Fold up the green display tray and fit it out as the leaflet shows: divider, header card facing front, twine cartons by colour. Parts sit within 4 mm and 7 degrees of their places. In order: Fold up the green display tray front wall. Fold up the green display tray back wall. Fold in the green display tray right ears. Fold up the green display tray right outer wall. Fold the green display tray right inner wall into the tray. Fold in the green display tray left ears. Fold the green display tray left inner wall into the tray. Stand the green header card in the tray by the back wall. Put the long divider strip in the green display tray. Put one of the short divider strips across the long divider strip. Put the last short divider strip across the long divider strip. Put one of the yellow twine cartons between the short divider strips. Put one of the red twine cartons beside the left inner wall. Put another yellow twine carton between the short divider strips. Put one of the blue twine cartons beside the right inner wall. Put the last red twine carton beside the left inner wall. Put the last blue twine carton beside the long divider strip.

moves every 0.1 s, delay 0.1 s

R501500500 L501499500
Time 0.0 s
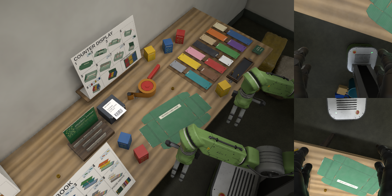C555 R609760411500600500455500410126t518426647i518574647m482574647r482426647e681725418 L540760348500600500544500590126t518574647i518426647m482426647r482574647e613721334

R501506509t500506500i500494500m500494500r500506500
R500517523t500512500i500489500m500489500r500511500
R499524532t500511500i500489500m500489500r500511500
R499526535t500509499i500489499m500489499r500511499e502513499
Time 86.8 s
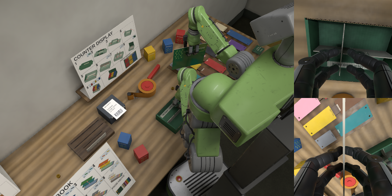C555 R562757504500600500528500404000t518496646i518507645m482506646r482495646e608715445 L548793442500600501442501418013t518515646i518485646m482485646r482515646e550732365

L452493492499470500500r500500501
L445502490499470500500
L445501490500470501500
L445499488500470501500
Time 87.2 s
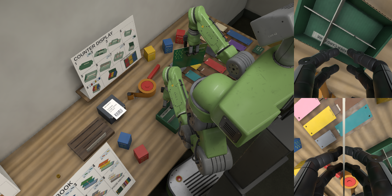C555 R562757504500600500528500404000t518496646i518507645m482506646r482495646e608715445 L528789439501600500482501402013t518515647i518485646m482485646r482515647e549729364

L446497486500470501500
L446496485500470501500
L446496484500470501500
L446496483500470501500
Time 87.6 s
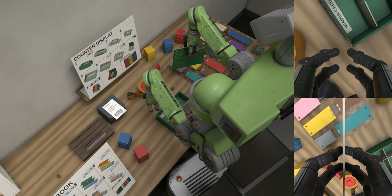C555 R562757504500600500528500404000t518496646i518507645m482506646r482495646e608715445 L506788434501600501525501403013t518515647i518485646m482485646r482515647e546728367

L447497481499470501500
L448498477499470501500e482500508
L450499473500472501500e483501505
Re499499501 L453500469500480502500e483502502
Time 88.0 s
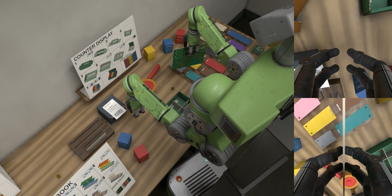C555 R562757504500600500528500404000t518496646i518507645m482506646r482495646e608715445 L483788425501600501564500423013t518515647i518485646m482485646r482515647e539727371

L455500466500489502500
L456501465
L456501465499499501500
L455500466
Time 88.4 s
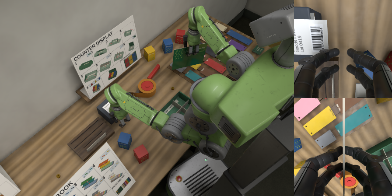C555 R562757503500600500528500404000t518496646i518507645m482506646r482495646e608715445 L464788411500600501574501433013t518515647i518485646m482485646r482515647e532727371

L455500466
L454499466
L456501467
L462511472
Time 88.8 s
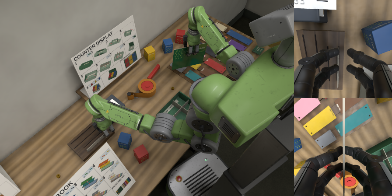C555 R561757504500600500528500404000t518496646i518507645m482506646r482495646e608715445 L443788395501600501574500433013t518515647i518485646m482485646r482515647e516725371

L471520478
L485516488
L495505496
hold
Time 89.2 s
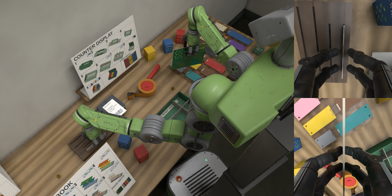C555 R561757503500600500528500404000t518496646i518507645m482506646r482495646e608715445 L435795389501600500574500433013t518515647i518485646m482485646r482515647e509726370

hold
hold
hold
L501500500
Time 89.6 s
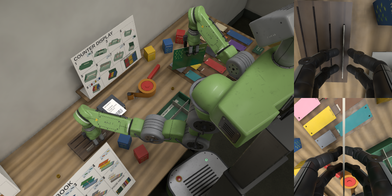C555 R562757503500600500528500404000t518496646i518507645m482506646r482495646e608715445 L435794390500600500574500433013t518515647i518485646m482485646r482515647e510726370

hold
hold
L501498500
hold
hold
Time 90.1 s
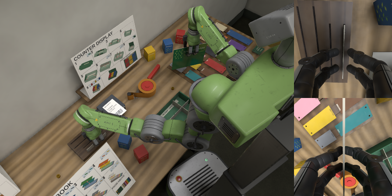C555 R561757503500600500528500404000t518496646i518507645m482506646r482495646e608715445 L435794390500600500574500433013t518515647i518485646m482485646r482515647e510726370

L502502500
L502506501
L502513501
L501517500
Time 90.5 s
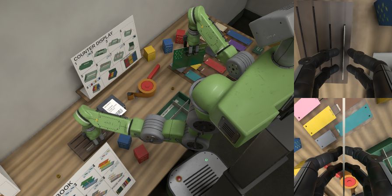C555 R561757503500600500528500404000t518496646i518507645m482506646r482495646e608715445 L435796390500600500574500433013t518515647i518485646m482485646r482515647e510727370

L502512499
L502504499500500500500
hold
Lt500497500i500502500m500502500r500496500
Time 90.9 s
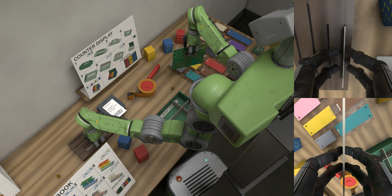C555 R561757503500600500528500404000t518496646i518507645m482506646r482495646e608715445 L435801390500600500574500433013t518515647i518485646m482485646r482515647e509728370

Lt500494500i500504500m500504500r500494500
Li500504500
Lt500494499i500505500m500504500r500494499
Lt500494499i500505500m500504500r500494499
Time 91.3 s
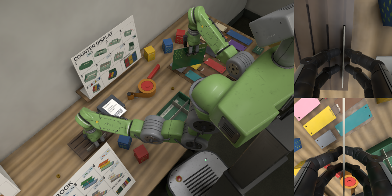C555 R561757503500600500528500404000t518496646i518507645m482506646r482495646e608715445 L435801390500600500574500433006t518510647i518488646m482488646r482511647e509728370

Lt500495500i500505500m500504500r500495500
L501496500t500501500i500505500m500504500r500499500
L501486500i500500499m500505500r500501500
L501473500500502500500t500493497i500508496m500507497r500492496
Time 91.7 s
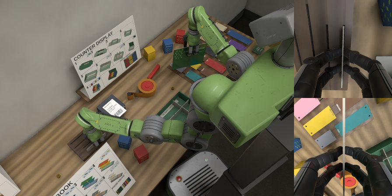C555 R561757503500600500528500404000t518496646i518507645m482506646r482495646e608715445 L435800390500600500574500433000t518507647i518492647m482491647r482507647e509728370

L502460500500508500500t500483492i500518490m500517491r500479489
L506454501500514500500t500477487i500528483m500526483r500468480
L522466509500517500500t500478487i500531481m500528482r500468480
Re499499501 L538483518500518499500e527504502
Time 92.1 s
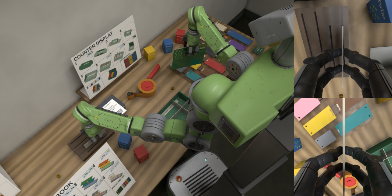C555 R561757503500600500528500404000t518496646i518507645m482506646r482495646e608715445 L436786390499600500567501426000t518505646i518493646m482493646r482506646e511724370

L546494525500518499500m500528482
L545496530500518499500r500470481
L544497532500518499500
L544497533500518499500
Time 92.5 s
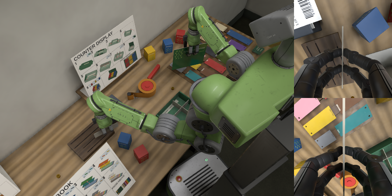C555 R562757503500600500528500404000t518496646i518507645m482506646r482495646e608715445 L452781400499600500546501411000t518505646i518493646m482494646r482505646e524726370

L544496533500518499500
L544496532500518499500
L544496532500518499500
L544497532500518499500
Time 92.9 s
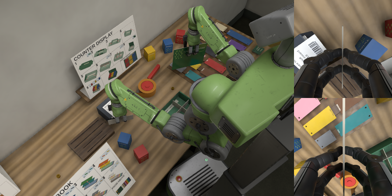C555 R561757504500600500528500404000t518496646i518507645m482506646r482495646e608715445 L470779414499600500521500402000t518505646i518493646m482494646r482505646e534726370

L544497532500518499500
L545497531500518498500
L547497527500518498500
L550499522501518499500
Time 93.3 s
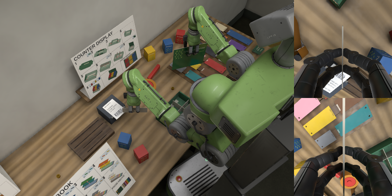C555 R562757504500600500528500404000t518496646i518507645m482506646r482495646e608715445 L488778427499600499495499400000t518505646i518493646m482494646r482505646e540725371

L552500515501518499500
L554501507500518499500
L555503500500518499500
L555504495500518499500
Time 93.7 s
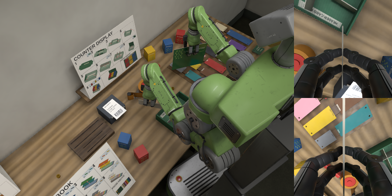C555 R562757504500600500528500404000t518496646i518507645m482506646r482495646e608715445 L509778434499600500470499405000t518505646i518493646m482494646r482505646e546725367

L554505492500519499500
L552507492500519499500
L544517492500518499500
L533525494500517498500
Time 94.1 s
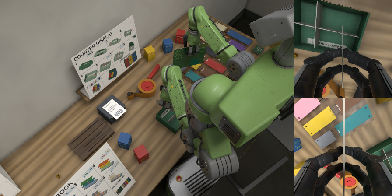C555 R562757503500600500528500404000t518496646i518507645m482506646r482495646e608715445 L531780432499600500446499416000t518505646i518493646m482494646r482505646e551725358

L519519496500511498500
L507507498
hold
hold
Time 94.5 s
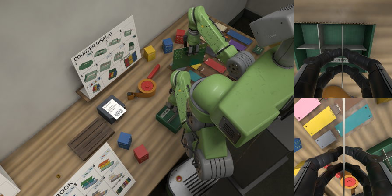C555 R562757504500600500528500404000t518496646i518507645m482506646r482495646e608715445 L540787431500600500433500426000t518505646i518493646m482494646r482505646e551728355

hold
hold
L501500499
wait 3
L500504498499501501500
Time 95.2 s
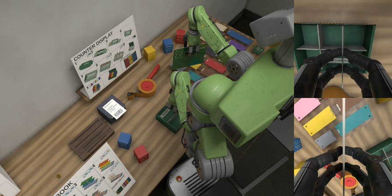C555 R562757504500600500528500404000t518496646i518507645m482506646r482495646e608715445 L540787431501600500433500426000t518505646i518493646m482494646r482505646e551728354

L500509497499501502500
Re500499501 L500511497499501502500e500510500
L500511498
L501511499
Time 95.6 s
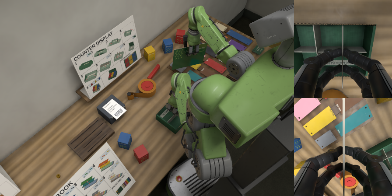C555 R562757504500600500528500404000t518496646i518507645m482506646r482495646e608715445 L539791430498600498432498427000t518505646i518493646m482494646r482505646e551730354

L501512500
L501516499
L500520499
L500519499
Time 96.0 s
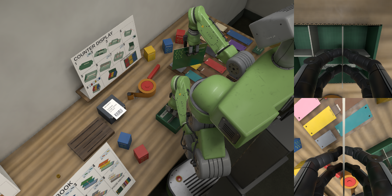C555 R562757504500600500528500404000t518496646i518507645m482506646r482495646e608715445 L540797430498600498432497427000t518505646i518493646m482494646r482505646e551733355

L500515500
L500511499t500480489m500529481
L500508499t500485492i500524487m500523487r500476487
Lt500495497i500509496m500508496r500491496
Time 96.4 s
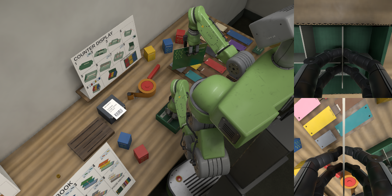C555 R562757504500600500528500404000t518496646i518507645m482506646r482495646e608715445 L539804430498600498432498427000t518505646i518493646m482494646r482505646e551735355

L501502498t500501500i500499500m500499500r500501500
Lt500501500i500499500m500499500r500501500
Lt500501500i500498500m500498500r500501500
Lt500502500i500498500m500498500r500502500
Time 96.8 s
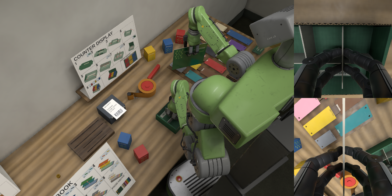C555 R562757504500600500528500404000t518496646i518507645m482506646r482495646e608715445 L539804430498600498432498427000t518507646i518491646m482491646r482508646e551736355

Lt500506500i500495500m500495500r500506500
Lt500507500i500494500m500494500r500507500
Li500496500m500496500
hold
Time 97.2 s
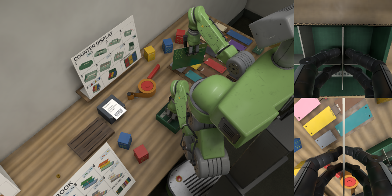C555 R562757504500600500528500404000t518496646i518507645m482506646r482495646e608715445 L539804430498600498432498427011t518513646i518486646m482487646r482513646e551736355

L500497500t500501500
L500487500
R499499496 L499474499
R492500478500497500500 L495462499
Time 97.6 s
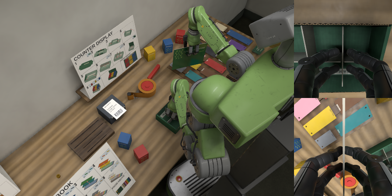C555 R561757503500600500528500404000t518496646i518507645m482506646r482495646e608715445 L539799430498600499432498427013t518514646i518485646m482486646r482515647e551734354

R484502459500493500500 L488459499
R480503449500491500500 L472469500m500499500
R479502448500492500500 L457482501t500504500i500497500m500496500r500503500
R478503448499492500500 L450490501t500509500i500491500m500491500r500509500
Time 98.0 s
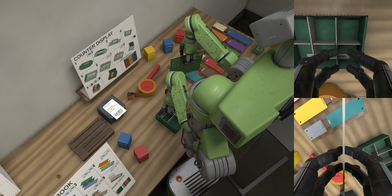C555 R555758487500600501537501407000t518496646i518507645m482506646r482495646e609717437 L531787430499600499432498427013t518515646i518485646m482485646r482515647e551730356

R478504449499492500500 L448493502t500514500i500486500m500486500r500514500
R479503450499492500500 L448494502t500517500i500482500m500483500r500518500
R480503449499491500500 L449493501t500518500i500481500m500481500r500519500
R480503448499491500500 L449493500t500518500i500481500m500481500r500519500
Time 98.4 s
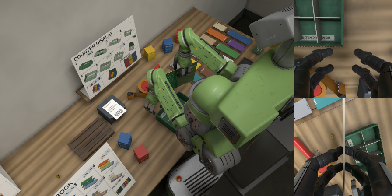C555 R544760463500600501549501413000t518496646i518507645m482506646r482495646e609720427 L506783431499600498432498427050t518534646i518467646m482468646r482533647e546730366

R480505449499492500500 L449493501
R483514457499492500500 L448493501
R487523468499492500500 L452493501
R493518483 L470496501
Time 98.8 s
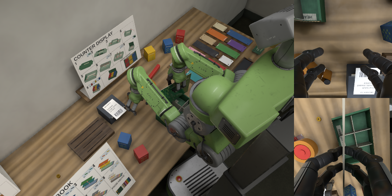C555 R537765445501600500559500419000t518496646i518507645m482506646r482495646e607724422 L485781431500600498432498427075t518546646i518455646m482455646r482545647e536729375

L489498501
R502499499
hold
R502499499500500501500
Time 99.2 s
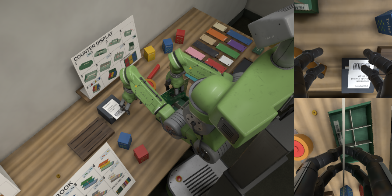C555 R536767444501600500560499420000t518496646i518507645m482506646r482495646e607725421 L482781431499600498432498427075t518546646i518454646m482455646r482546647e535728376

R501500500
L500500501
hold
hold
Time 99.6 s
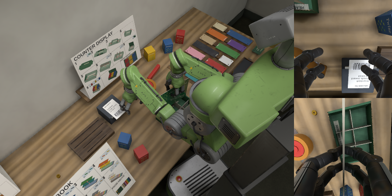C555 R536767444500600500560500420000t518496646i518507645m482506646r482495646e607725421 L482781432498600498432498427075t518546646i518454646m482455646r482546647e535729376

L502499500
hold
hold
R501506500500498500500t500519489i500472482m501475486r501524486
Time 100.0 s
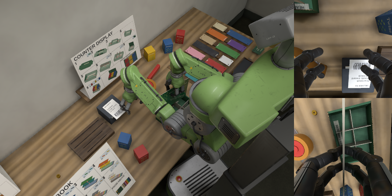C555 R536767444500600500560500420000t518496646i518507645m482506646r482495646e607725421 L482781432498600498432498427075t518546646i518454646m482455646r482546647e535728376

R500513502500497500500t500518491i500474484m501477488r501522488
R497511504500494500500t500516491i501475485m501478489r501520489
R494505507500490501500t500516492i501476486m501480490r501519490
R491502508500487501500t500515492i501477487
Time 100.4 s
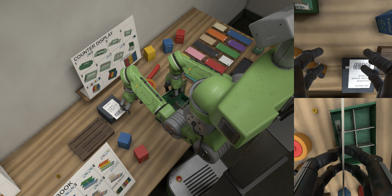C555 R535771445500600500565500424000t518495646i518507645m482507646r482495646e607727422 L482781432498600498432498427075t518546646i518454646m482455646r482546647e535729376

R491500509500488500500i501478487m501481490r501518490
R494501506500493500500i501478488m501481491r501517491
R499503502t500514493i501479488m501482491
R502509499
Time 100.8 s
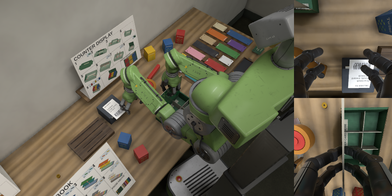C555 R532772448500600499575499434000t518495646i518507646m482507646r482494646e603726424 L482781432498600498432498427075t518546646i518454646m482455646r482546647e535729376

R502515499
R502520499
R501521500500501500500
R501518500
